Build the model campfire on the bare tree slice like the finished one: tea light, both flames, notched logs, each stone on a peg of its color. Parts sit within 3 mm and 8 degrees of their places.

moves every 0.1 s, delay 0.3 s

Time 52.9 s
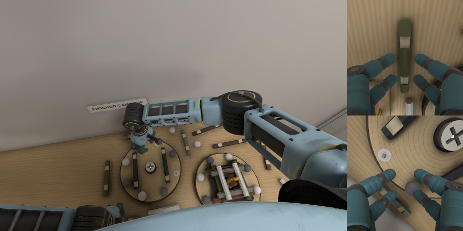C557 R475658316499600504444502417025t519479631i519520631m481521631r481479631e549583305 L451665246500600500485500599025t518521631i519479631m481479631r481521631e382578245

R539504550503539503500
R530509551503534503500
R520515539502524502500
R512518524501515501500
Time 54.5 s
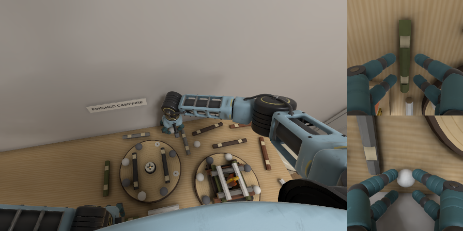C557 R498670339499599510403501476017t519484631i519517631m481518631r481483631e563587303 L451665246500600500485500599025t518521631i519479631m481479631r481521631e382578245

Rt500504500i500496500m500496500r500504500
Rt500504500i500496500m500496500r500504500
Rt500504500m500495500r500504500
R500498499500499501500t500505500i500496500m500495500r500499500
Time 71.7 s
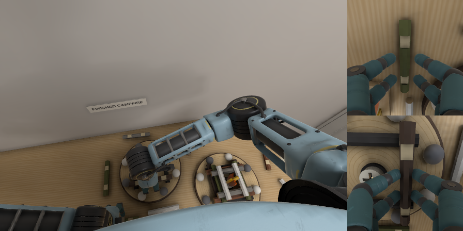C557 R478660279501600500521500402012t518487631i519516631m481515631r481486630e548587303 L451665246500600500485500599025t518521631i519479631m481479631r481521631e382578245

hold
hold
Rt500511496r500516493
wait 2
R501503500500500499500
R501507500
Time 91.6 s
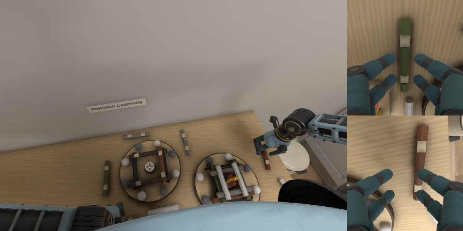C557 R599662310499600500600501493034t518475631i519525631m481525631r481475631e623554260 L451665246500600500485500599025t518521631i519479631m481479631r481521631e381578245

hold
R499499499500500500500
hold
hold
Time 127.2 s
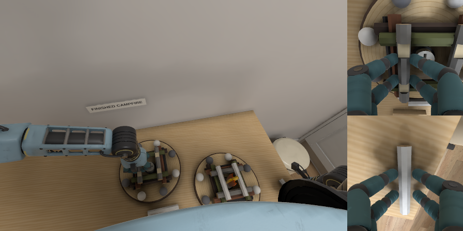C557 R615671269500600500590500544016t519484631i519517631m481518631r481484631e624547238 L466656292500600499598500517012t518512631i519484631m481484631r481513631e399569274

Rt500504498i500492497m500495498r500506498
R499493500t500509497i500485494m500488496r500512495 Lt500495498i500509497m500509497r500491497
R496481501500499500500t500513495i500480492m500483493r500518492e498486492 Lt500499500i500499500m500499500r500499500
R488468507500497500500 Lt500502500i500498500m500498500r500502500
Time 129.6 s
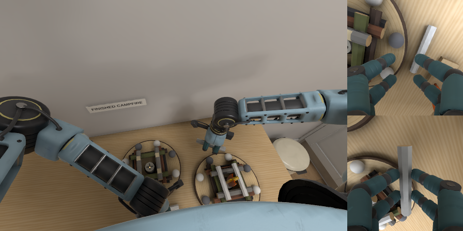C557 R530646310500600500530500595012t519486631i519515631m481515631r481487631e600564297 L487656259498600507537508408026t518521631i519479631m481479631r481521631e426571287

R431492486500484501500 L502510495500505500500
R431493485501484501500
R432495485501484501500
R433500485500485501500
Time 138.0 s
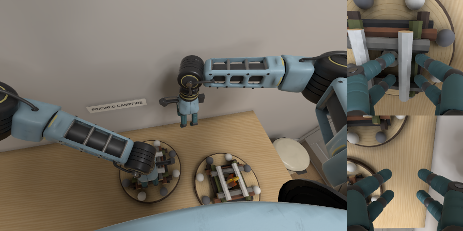C557 R511627328500600500483500599036t519474631i519526631m481526631r481474631e584559308 L477654285497600508519508402028t518522631i519478631m481478631r481522631e416557286

L495468499500482498500
L492470499500469497500
L488480499500459497500
L487489499500454497500
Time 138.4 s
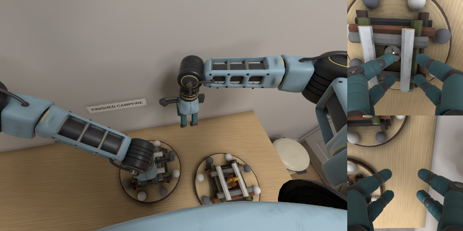C557 R511627328500600500483500599036t519474631i519526631m481526631r481474631e584559308 L477646285498600508527508404029t518523631i519478631m481478631r481522631e413552286

L487495499499453497500
L487497499499452497500
L487497499500452497500e482507488
R499499497 L486498499500452497500e484505488
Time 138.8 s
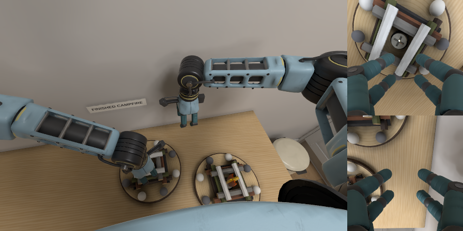C557 R511627328500600500483500599036t519474631i519526631m481526631r481474631e584559308 L473641285498600507571506430029t518523631i519478631m481478631r481522631e406552282

R496500488501502500500 L486498499500452498500e482507487
R493501476501504500500 L487498499499452498500e484508487
R488503460500507500500 L487497499499452498500e484509486
R484504447500509500500 L487497499499452498500e485507486
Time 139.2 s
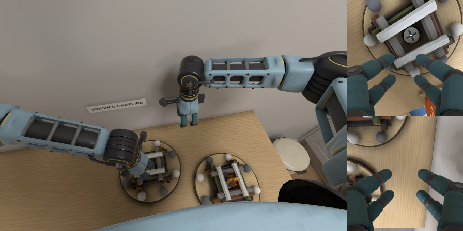C557 R510627327500600500483500599036t519474631i519526631m481526631r481474631e584559308 L468640285498600505598502480029t518523631i519477631m481478631r481522631e399554277

R482504439500510500500 L487497499500452498500e484506485
R482504437500510500500 L487498498499452498500e487505486
R482504437499510500500 L487498499499452499500
R482505437499511500500 L487498499499452499500
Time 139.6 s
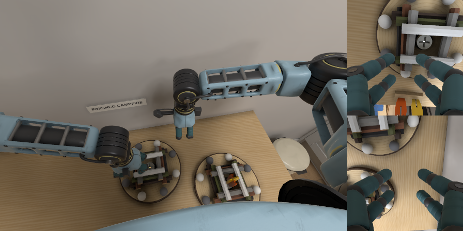C557 R506628311500600501493499600036t519474631i519526631m481526631r481474631e581561309 L464639285499600503593500537029t518523631i519477631m481478631r481522631e394557272

R481505437499511500500 L487498499499452499500
R482505436499511500500 L487499499499454499500
R482504438499510500500 L489504499499461500500
R483504441500509500500 L492508499499471500500
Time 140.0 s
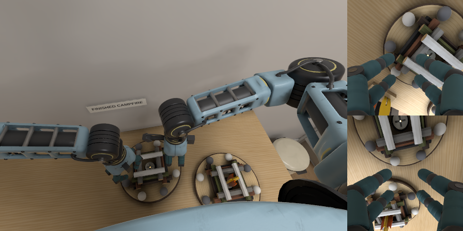C557 R499630289500600501506499600036t519474631i519526631m481526631r481474631e572566311 L459638285500600501557499582029t518523631i519477631m481478631r481522631e389559267

R486503452500508500500 L496508499500483500500
R491502465500506501500
R495501480
hold
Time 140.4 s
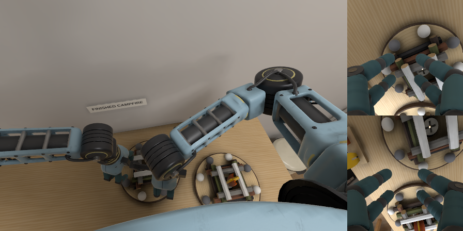C557 R493631269501600501517499599036t519474631i519526631m481526631r481474631e557572311 L456640285500600500522500598029t518523631i519477631m481478631r481522631e387561264

R501500497499501500500
hold
hold
B499499501
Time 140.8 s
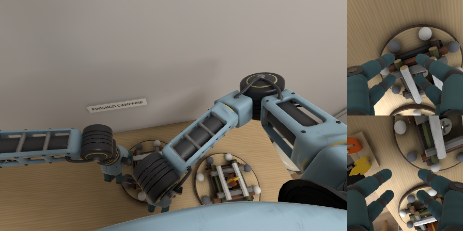C557 R492632265500600500520500598036t519474631i519526631m481526631r481474631e553574310 L456641285500600500520500598029t518523631i519477631m481478631r481522631e387562263

B493495509
B482487525
B469478542
B460471554
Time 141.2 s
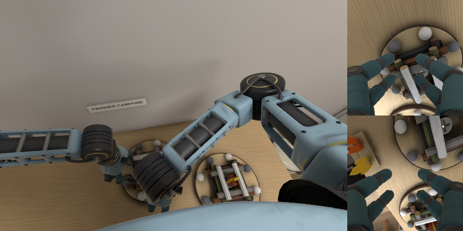C557 R492632264500600500521500598036t519474631i519526631m481526631r481474631e554574309 L456641284500600500520500598029t518523631i519477631m481478631r481522631e387562262

B455467561
B454467562
B458469558
B466475547
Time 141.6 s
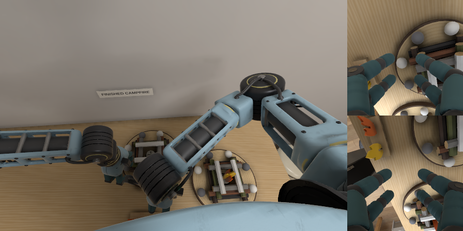C557 R492632264500600500520500598036t519474631i519526631m481526631r481474631e554574310 L456640284500600500520500598029t518523631i519477631m481478631r481522631e387562264

B477483532
B490493514
L498501502499500500500
hold
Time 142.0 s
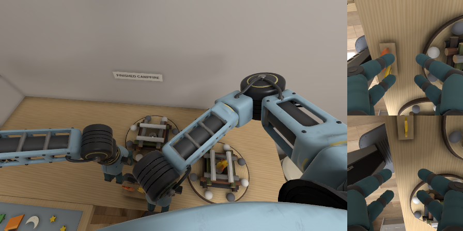C556 R491632266500600500520500598036t519474631i519526631m481526631r481474631e552574311 L455640286500600501520499598029t518523631i519477631m481478631r481522631e385562265

hold
hold
hold
hold
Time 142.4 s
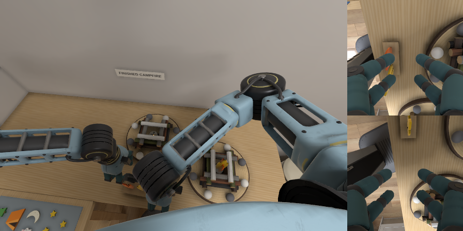C557 R492632265501600500521500598036t519474631i519526631m481526631r481474631e554574309 L456641285500600499520501598029t518523631i519477631m481478631r481522631e388562263

hold
hold
hold
hold
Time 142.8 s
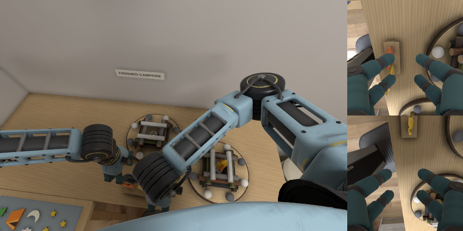C557 R492632265500600500520500598036t519474631i519526631m481526631r481474631e553574310 L456641285500600500520500598029t518523631i519477631m481478631r481522631e387562264

hold
R508506507 L502502492m500499500r500501500
R516513516 L503505485
R525522526500499500500 L504509476500499500500
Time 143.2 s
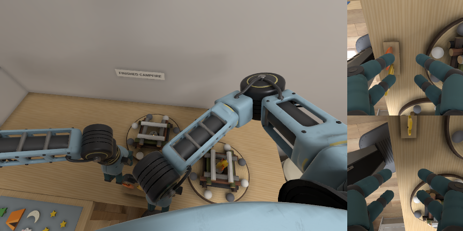C557 R492632265500600500521500598036t519474631i519526631m481526631r481474631e553574310 L456641285500600500520500598029t518523631i519477631m481478631r481522631e387562264

R530527530 L504512473
R526527526 L504514476
R519523518501499500500 L503513484
R510514509 L502509491
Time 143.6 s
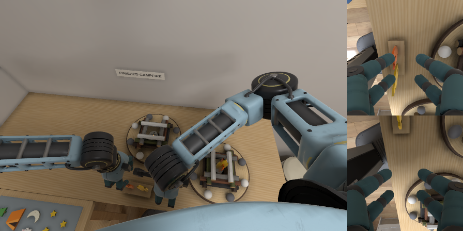C557 R499638272500600500520500598036t519474631i519526631m481526631r481474631e564574310 L457643278500600500519500598029t518523631i519477631m481477631r481523631e386564262

R504507503
hold
L500500499501500500500
hold
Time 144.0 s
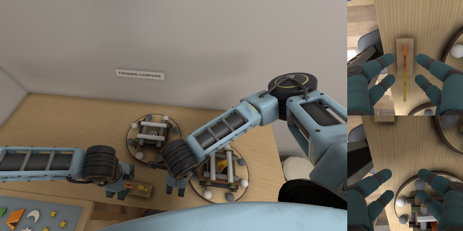C557 R503644277500600500519500598036t519474631i519526631m481526631r481474631e571574309 L457647274500600500519500598029t518523631i519477631m481477631r481523631e386567262

hold
hold
L500508499500499500500t500495500i500504500m500505500r500494500
L500516500
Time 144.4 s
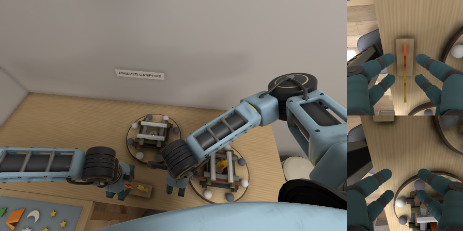C557 R503644277500600500519500598036t519474631i519526631m481526631r481474631e570574309 L457647274500600500519500598029t518523631i519477631m481477631r481523631e386567261

L500522499t500495500i500504500m500505500r500494500
L501523500500499500500t500495500i500504500m500505500r500494500
L501519499t500495500i500504500m500505500r500494500
L500513499t500495500i500504500m500505500r500494500
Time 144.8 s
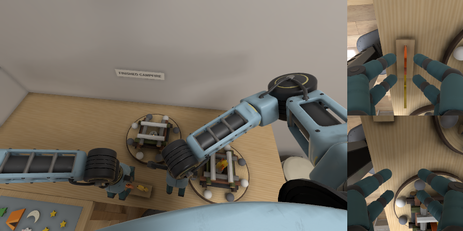C557 R503644277500600500519500598036t519474631i519526631m481526631r481474631e570574309 L457652274500600500518500598021t518518631i519481631m481481631r481518631e387569262

L500507499t500495500i500504501m500505500r500494500
Lt500495500i500504501m500505500r500494500
Lt500495500i500505500m500505500r500494500
Lt500495500i500506500m500505500r500494500
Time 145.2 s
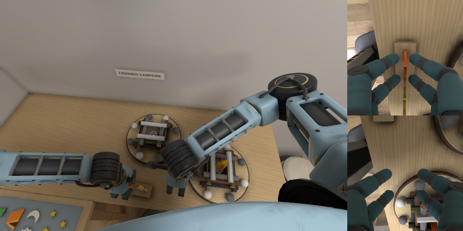C557 R503644277500600500519500598036t519474631i519526631m481526631r481474631e570574309 L457657274500600500517500598010t518512631i519485631m481487631r481512631e388572262

Lt500495500i500506500m500505500
Lt500499499i500501499m500502499r500498499
Lt501495497i500507496m500508496r500491495
L501498499t501491495i500514493m500515493r500484492
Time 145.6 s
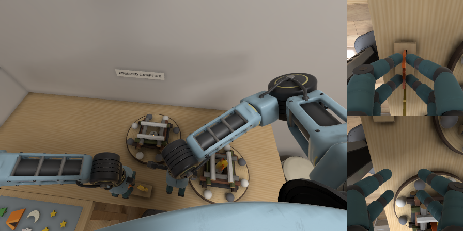C557 R503644277500600500519500598036t519474631i519526631m481526631r481474631e570574309 L457657274500600500518500598001t518507632i519490632m481490632r481507632e388572262

L501486500t500489494i500518491m500519490r500481489e499491503
L502472503r500482490
L505459514t500490495
R499499499 L510453527500499500500
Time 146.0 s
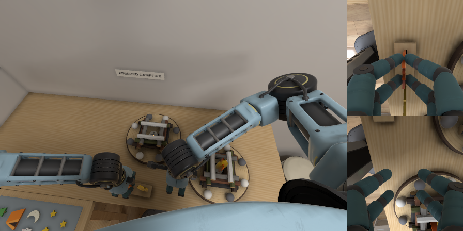C557 R503644277500600500519500598036t519474631i519526631m481526631r481474631e570574309 L457656274500600500517500598000t519506630i519491631m481491631r481506631e388571262

R488496498 L516457543
R475493496 L520465554500498500500
R457489493 L522475561500498500500
R445487491 L523482563500498500500e532491532
